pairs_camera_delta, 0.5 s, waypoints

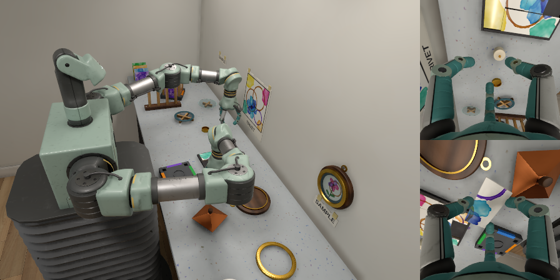R 32 176 1115, -2 81 59, -93 20 -30, 63, tips 0 -41 147, 33 20 146, -34 19 147. L 86 -92 1395, -6 81 58, -50 48 -72, 62, tips 0 39 147, 34 -20 147, -34 -20 147. Base. Camera 876, 6 -81 -59

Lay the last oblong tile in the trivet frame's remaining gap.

R: position x=-29 y=-84 z=+118 rotation rx=+1.0 ry=-0.9 rz=-2.0 grip=-15 thumb thumb_x=+0 thumb_y=+7 thumb_z=-2 index index_x=-2 index_y=-5 index_z=-1 middle middle_x=+2 middle_y=-6 middle_z=-1 | L: position x=+0 y=+0 z=+0 rotation rx=+0.2 ry=+0.1 rz=+0.0 grip=-1 thumb thumb_x=+0 thumb_y=-1 thumb_z=+0 index index_x=+0 index_y=+0 index_z=+0 middle middle_x=+0 middle_y=+0 middle_z=+0 | base forward=+0 left=+0 turn_left=+0.0
